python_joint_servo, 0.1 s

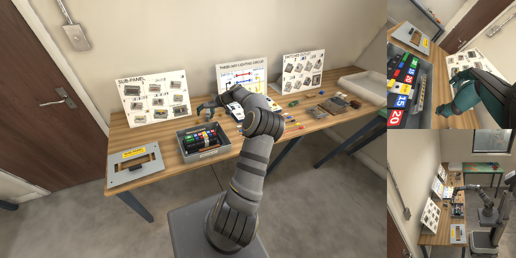R joints 46 44 26 72 34 66 -99, 557 -119 144, 10 16 -98, 53 83 19, 55, tips 13 5 105, 18 74 105, 4 73 105. Torso joints 560. Base. Camera 15 132 681, 64 -22 -74, -32 -95 0
arm.servo_j([0.797, 0.772, 0.449, 1.262, 0.586, 1.145, -1.722])
arm.gripper.move(0.055)
arm.move_thumb(0.013, 0.005, 0.105)
arm.move_index(0.018, 0.074, 0.105)
arm.move_middle(0.004, 0.073, 0.105)
torso.move(0.560)
base.move(0.000, 0.000, 0.000)

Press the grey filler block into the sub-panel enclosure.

arm.servo_j([0.740, 0.661, 0.374, 1.394, 0.639, 0.822, -1.457])
arm.gripper.move(0.072)
arm.move_thumb(0.013, -0.003, 0.105)
arm.move_index(0.018, 0.081, 0.105)
arm.move_middle(0.004, 0.082, 0.105)
